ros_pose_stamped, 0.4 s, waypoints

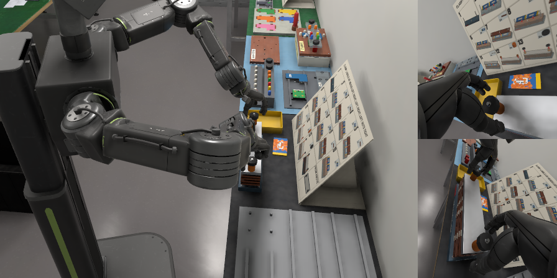R 478 -102 109, -2 -2 -100, 79 61 -3, 61, tips 13 2 105, 20 76 105, 6 75 106, -9 34 55, -18 33 50. L 548 117 111, 0 0 -100, -92 -38 0, 59, tips 12 -3 105, 20 -75 106, 5 -75 105, -9 -34 56, -18 -33 50. Base. Camera 205 -932 899, 14 76 -63, 98 -18 -1
right_pose: {position: {x: 0.4776, y: -0.1017, z: 0.1088}, orientation: {x: -0.443, y: -0.896, z: 0.014, w: 0.004}}
right_gripper: {position: 0.0605}
right_thumb: {thumb_x: 0.0125, thumb_y: 0.0024, thumb_z: 0.1047}
right_index: {index_x: 0.0199, index_y: 0.0757, index_z: 0.1053}
right_middle: {middle_x: 0.0057, middle_y: 0.0754, middle_z: 0.1055}
right_ring: {ring_x: -0.0087, ring_y: 0.0342, ring_z: 0.0554}
right_little: {little_x: -0.0180, little_y: 0.0329, little_z: 0.0498}
left_pose: {position: {x: 0.5482, y: 0.1175, z: 0.1113}, orientation: {x: 0.831, y: -0.556, z: -0.001, w: 0.000}}
left_gripper: {position: 0.0594}
left_thumb: {thumb_x: 0.0124, thumb_y: -0.0032, thumb_z: 0.1047}
left_index: {index_x: 0.0202, index_y: -0.0750, index_z: 0.1055}
left_middle: {middle_x: 0.0054, middle_y: -0.0753, middle_z: 0.1050}
left_ring: {ring_x: -0.0087, ring_y: -0.0338, ring_z: 0.0557}
left_little: {little_x: -0.0183, little_y: -0.0325, little_z: 0.0502}
base: {forward: 0.0000, left: 0.0000, turn_left: 0.000}

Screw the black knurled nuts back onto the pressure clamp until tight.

right_pose: {position: {x: 0.4808, y: -0.1002, z: 0.1118}, orientation: {x: -0.258, y: -0.966, z: 0.003, w: 0.000}}
right_gripper: {position: 0.0606}
right_thumb: {thumb_x: 0.0125, thumb_y: 0.0025, thumb_z: 0.1046}
right_index: {index_x: 0.0197, index_y: 0.0754, index_z: 0.1053}
right_ring: {ring_x: -0.0087, ring_y: 0.0342, ring_z: 0.0555}
right_little: {little_x: -0.0178, little_y: 0.0330, little_z: 0.0498}
left_pose: {position: {x: 0.5482, y: 0.1189, z: 0.1116}, orientation: {x: 0.834, y: -0.552, z: -0.002, w: -0.002}}
left_gripper: {position: 0.0593}
left_thumb: {thumb_x: 0.0123, thumb_y: -0.0034, thumb_z: 0.1047}
left_index: {index_x: 0.0202, index_y: -0.0746, index_z: 0.1055}
left_middle: {middle_x: 0.0053, middle_y: -0.0749, middle_z: 0.1050}
left_ring: {ring_x: -0.0088, ring_y: -0.0339, ring_z: 0.0553}
left_little: {little_x: -0.0184, little_y: -0.0336, little_z: 0.0488}
base: {forward: -0.0002, left: 0.0001, turn_left: 0.000}
